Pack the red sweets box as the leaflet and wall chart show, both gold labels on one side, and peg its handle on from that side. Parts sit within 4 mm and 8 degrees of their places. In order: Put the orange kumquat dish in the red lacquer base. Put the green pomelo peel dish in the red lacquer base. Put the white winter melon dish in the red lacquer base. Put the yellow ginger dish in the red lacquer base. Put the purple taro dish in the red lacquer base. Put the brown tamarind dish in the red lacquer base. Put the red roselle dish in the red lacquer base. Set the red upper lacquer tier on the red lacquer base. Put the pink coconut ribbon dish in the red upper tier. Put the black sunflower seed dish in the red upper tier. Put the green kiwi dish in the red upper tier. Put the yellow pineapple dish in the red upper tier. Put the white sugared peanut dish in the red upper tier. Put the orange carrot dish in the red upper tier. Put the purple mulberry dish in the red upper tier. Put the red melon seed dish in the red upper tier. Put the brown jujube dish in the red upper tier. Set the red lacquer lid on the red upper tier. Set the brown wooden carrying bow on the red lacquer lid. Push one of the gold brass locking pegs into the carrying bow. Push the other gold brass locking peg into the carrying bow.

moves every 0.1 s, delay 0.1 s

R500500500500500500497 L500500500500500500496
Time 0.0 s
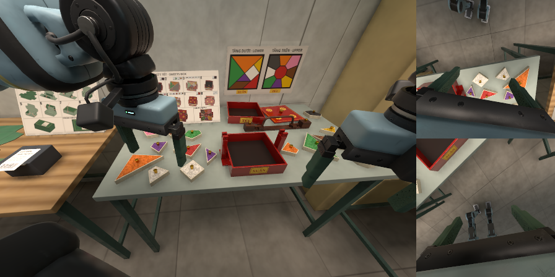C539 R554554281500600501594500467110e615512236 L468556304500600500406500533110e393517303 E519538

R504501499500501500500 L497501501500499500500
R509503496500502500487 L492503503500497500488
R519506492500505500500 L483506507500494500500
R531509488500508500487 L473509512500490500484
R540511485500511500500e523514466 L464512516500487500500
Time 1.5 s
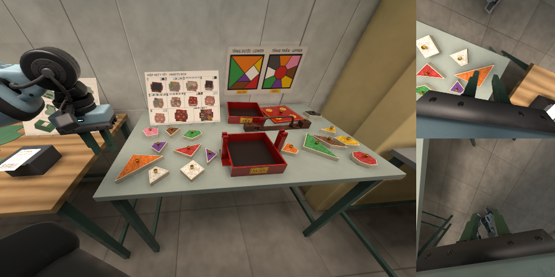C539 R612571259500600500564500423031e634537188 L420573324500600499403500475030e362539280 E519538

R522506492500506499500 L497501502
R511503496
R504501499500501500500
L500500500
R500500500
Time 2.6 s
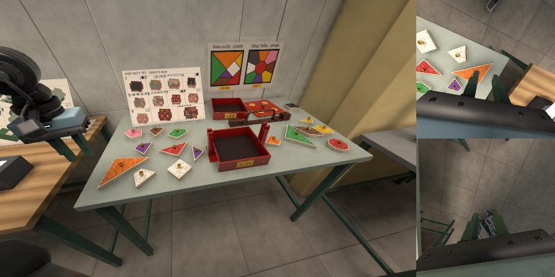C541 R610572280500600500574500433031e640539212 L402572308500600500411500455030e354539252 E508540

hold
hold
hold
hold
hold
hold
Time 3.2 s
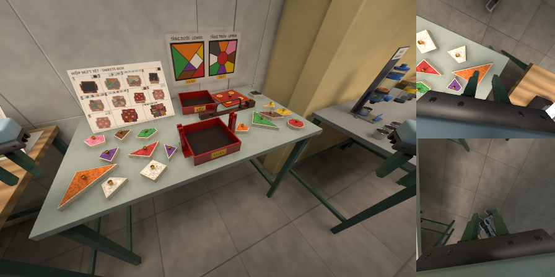C542 R602572295500600500583500444031e641538232 L392572294500600500418500443030e353538232 E500541

hold
B501499501
B506496504
B513491510
B521485516
B527481521
B534477525
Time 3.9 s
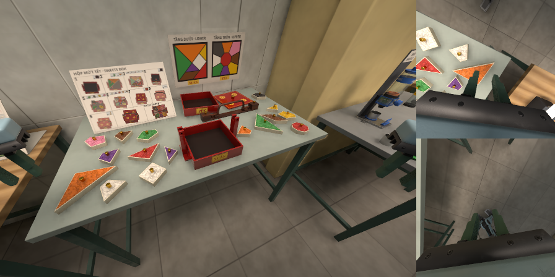C542 R602572295500600500583500444031e641538232 L392572294500600500418500443030e353538233 E500541

B540473530
B544470533
B547467536
B550466538
B552465539
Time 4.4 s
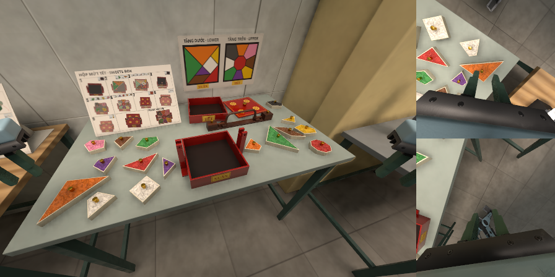C542 R602572295500600500583500444031e641538233 L392571294500600500418500443030e352538233 E500541

B553465539
B552466539
B550467538
B548468536
B544470533
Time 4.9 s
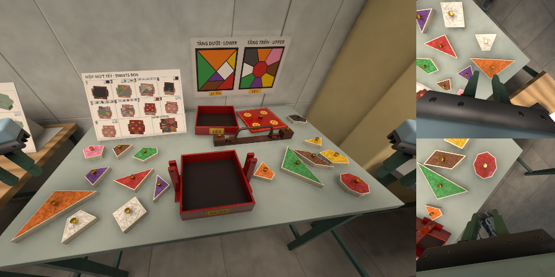C542 R602572295500600500583500444031e641538232 L392572294500600500418500443030e352538232 E500541

B539473529
B533477525
B527481521
B520486516
B513491510
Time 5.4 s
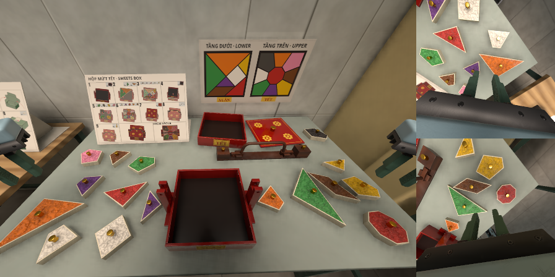C542 R602572295500600500583500444031e641538232 L392572294500600500418500443030e352538232 E500542

B506495505
hold
hold
hold
hold
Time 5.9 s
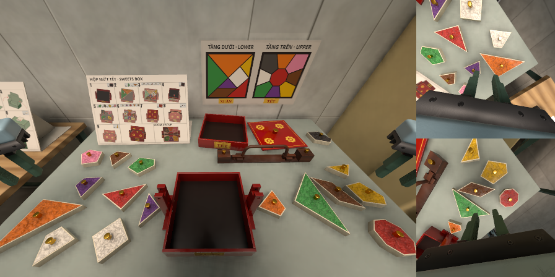C542 R602572295500600500583500444031e641538232 L392572294500600500418500443030e353538233 E500541

hold
hold
hold
R496504501502501499500 L497504499
R491509503505501497500 L494510497
R482516505509502494500 L489519494500499500500
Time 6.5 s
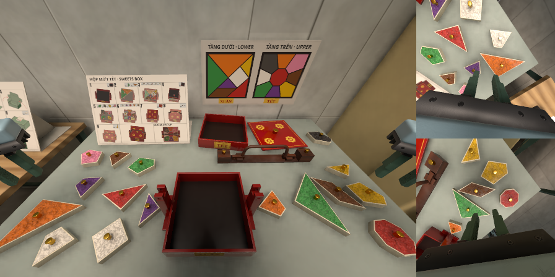C542 R601573295501600502582500443031e641539232 L391573294500600500418500443030e352539231 E500541

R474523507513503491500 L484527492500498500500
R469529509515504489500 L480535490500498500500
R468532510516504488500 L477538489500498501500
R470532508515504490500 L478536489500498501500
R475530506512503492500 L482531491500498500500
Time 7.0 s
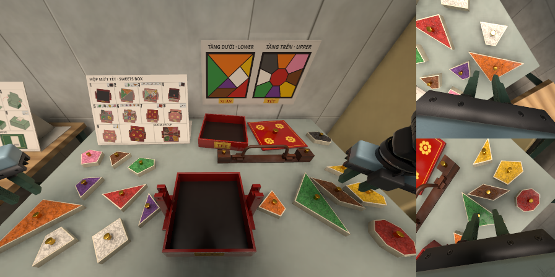C542 R586587300520594526579500438031e638539243 L382589289499600500420499440030e350545219 E500541

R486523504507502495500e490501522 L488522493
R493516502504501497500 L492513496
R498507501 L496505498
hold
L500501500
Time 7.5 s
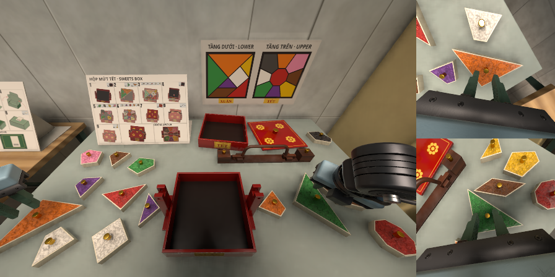C542 R581596301528590535577501436031e635540250 L376598286500600500420500439030e350547215 E500541

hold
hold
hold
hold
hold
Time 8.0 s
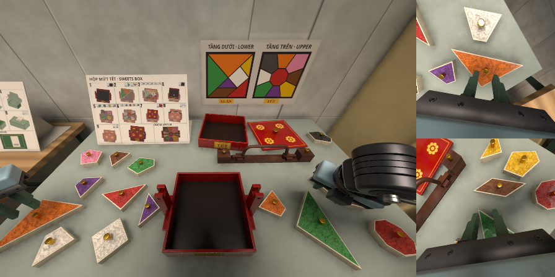C542 R581596301528590534577501436031e635540250 L377598286499600500420500439030e350547215 E500541

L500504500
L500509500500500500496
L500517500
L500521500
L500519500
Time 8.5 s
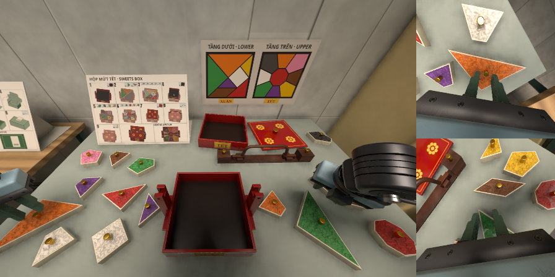C542 R581596301528590534577501436031e635540250 L377604286499600500420499440026e350547215 E500541

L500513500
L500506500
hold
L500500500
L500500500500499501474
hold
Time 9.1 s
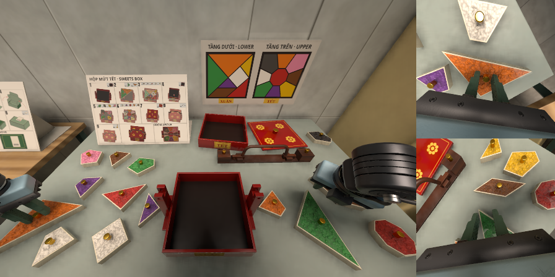C542 R581596301528590534577501436031e635540250 L377608286499600500420499439026e350547215 E500541

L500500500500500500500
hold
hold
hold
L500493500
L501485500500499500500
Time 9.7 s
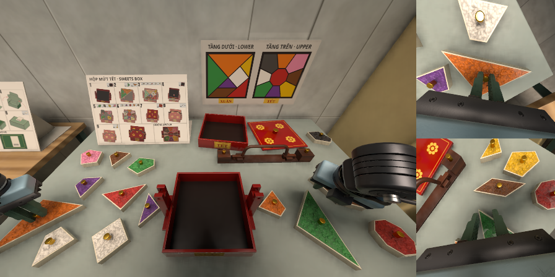C542 R581596301528590534577501436031e635540250 L377607286499600500421499439013e350547215 E500541

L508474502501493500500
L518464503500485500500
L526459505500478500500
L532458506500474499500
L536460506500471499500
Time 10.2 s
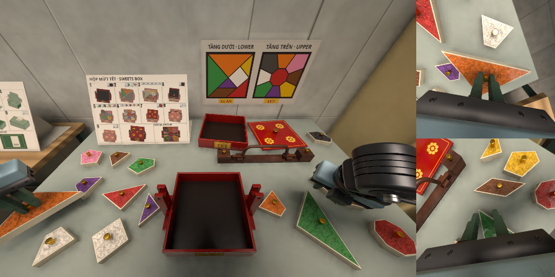C542 R581596301528590534577501436031e635540250 L385591288499600501439500421013e351544222 E500541

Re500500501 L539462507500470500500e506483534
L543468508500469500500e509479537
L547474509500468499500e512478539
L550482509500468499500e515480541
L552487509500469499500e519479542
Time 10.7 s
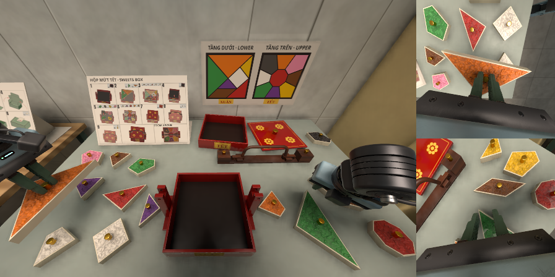C542 R581596301528590534577501436031e635540250 L408574292499600501491501400013e356534242 E500541

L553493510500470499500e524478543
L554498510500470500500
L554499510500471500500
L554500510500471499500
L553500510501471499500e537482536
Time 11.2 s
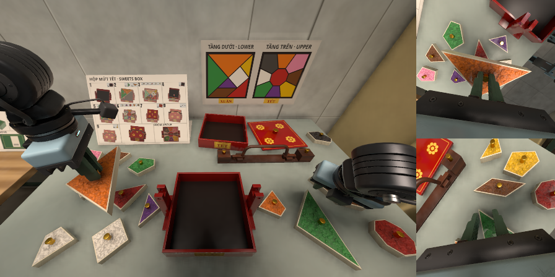C542 R581596301528590534577501436031e635540250 L436571298499600501544501410013e371524265 E500541

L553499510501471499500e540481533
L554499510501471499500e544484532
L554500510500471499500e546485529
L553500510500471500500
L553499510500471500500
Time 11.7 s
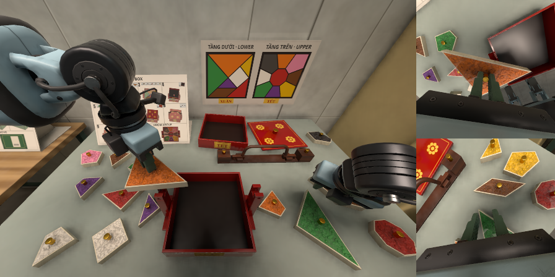C542 R581596301528590534577501436031e635540250 L465571304499600501584501446013e395515282 E500541

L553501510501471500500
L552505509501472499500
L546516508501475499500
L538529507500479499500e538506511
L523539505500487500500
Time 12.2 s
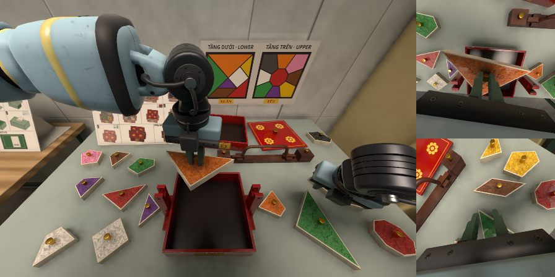C542 R581596302528590534577501436031e635541250 L492576309499600501600501493013e421514290 E500541

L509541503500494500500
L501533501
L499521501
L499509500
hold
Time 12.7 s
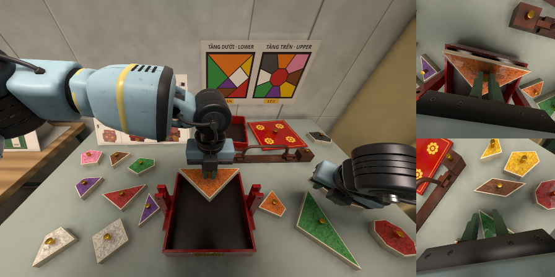C542 R581596301528590534577501436031e635540250 L496593310499600501600501501013e424521293 E500541

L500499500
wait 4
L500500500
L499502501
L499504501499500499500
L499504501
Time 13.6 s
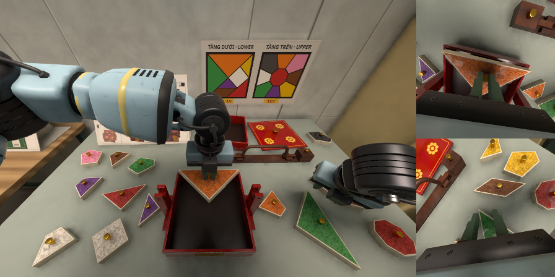C542 R581596301528590534577501436031e635540250 L496594310499600501600501501013e424522294 E500541

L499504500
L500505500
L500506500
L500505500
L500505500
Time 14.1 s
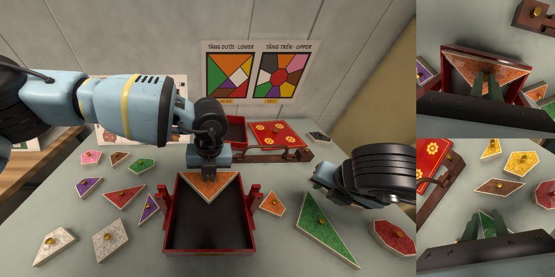C542 R581596301528590534577501436031e635540250 L496597310500600500600500501013e424523294 E500541

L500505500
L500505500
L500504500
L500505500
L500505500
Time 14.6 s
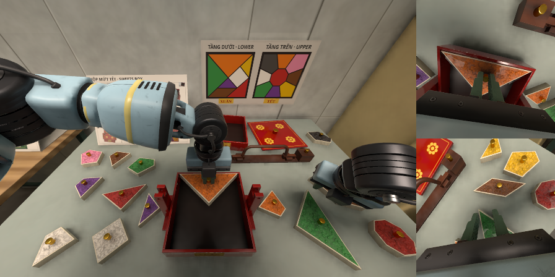C542 R581596301528590534577501436031e635540250 L496599310500600500600500501013e424525294 E500541

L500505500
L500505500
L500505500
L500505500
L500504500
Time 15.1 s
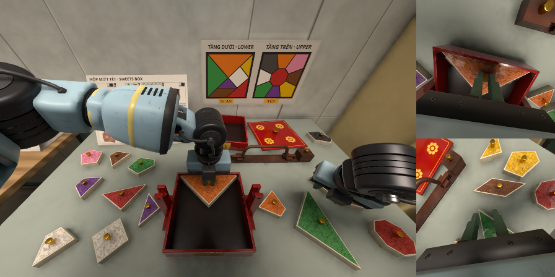C542 R581596301528590534577501436031e635540250 L496602310500600500600500501013e424527295 E500541

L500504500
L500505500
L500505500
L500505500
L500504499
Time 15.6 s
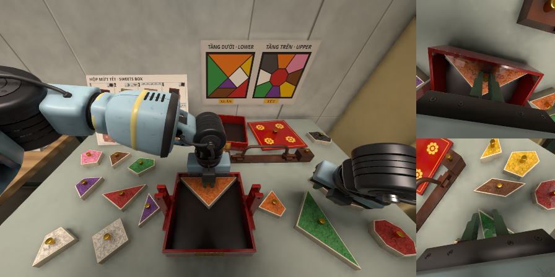C542 R581596301528590534577501436031e635540250 L496605310500600500600500501013e424528295 E500541

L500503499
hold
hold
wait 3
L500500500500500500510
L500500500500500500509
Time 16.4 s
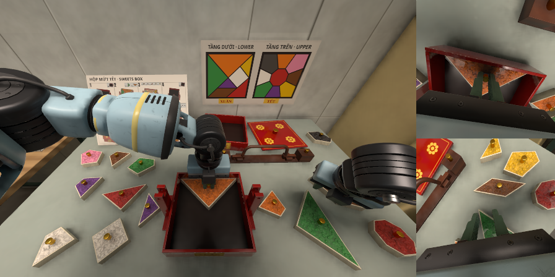C542 R581596301528590534577501436031e635540250 L496606310500600500600500501014e424529295 E500541

hold
hold
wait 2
R500493500 L500494500
R500486499499502501500 L500486500
R498483494497510503500 L500473500
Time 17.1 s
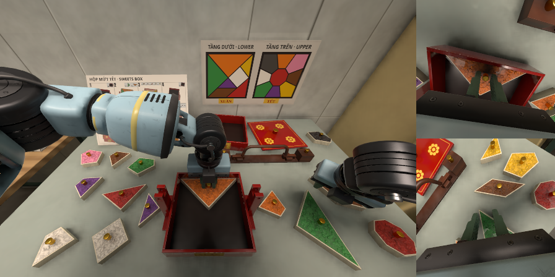C542 R581593301527590534576501435031e635539250 L496603310500600500600500501022e424527295 E500541

R495485489495519505500e494488509 L499463500
R491490484493526508500 L496454499
R489496481493530510500 L491453495499499501503
R489501480494532511500 L480460488498498501500e479475487
R488505481495532511500 L469471482498496500500e467481485
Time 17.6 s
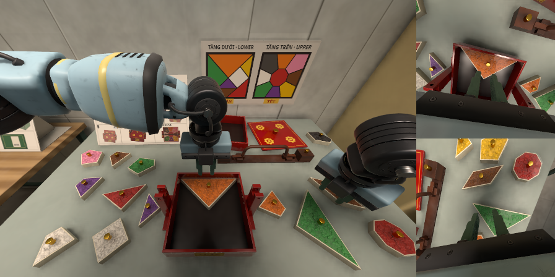C542 R576589293523597511538502407031e633536253 L491581308499600499600501502025e418516290 E500541

R488509484496532512500 L460484478498495500500e458490484
R489512487498532512500 L455494476497494500500e454497483
R491514489500531512500 L454499475496494500500e453502481
R492514491500527511500 L454501475496494500503e454504478
R494511494501520508500 L454503475497494500500e454506475
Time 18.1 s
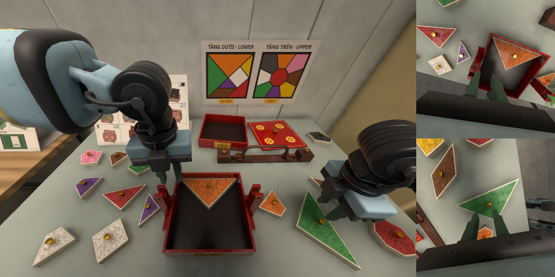C542 R571595286504600500482501402031e636540248 L468577295501600495599500513028e394513280 E500541

R496507497501512505500 L454505475497494500500e455508472
R498503499500506502500 L455510476496494500500
L457516477496494500500
R500500500 L459523478497493500500
L462527479497493500503
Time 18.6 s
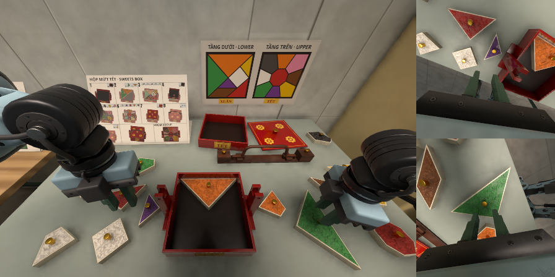C542 R570597285500600500470500405031e637541246 L445584282503599490597500524028e371522264 E500541

L468530481497494500500
L474529485497496499500
L482522490498497500500
L489514494499498500500
L496507498
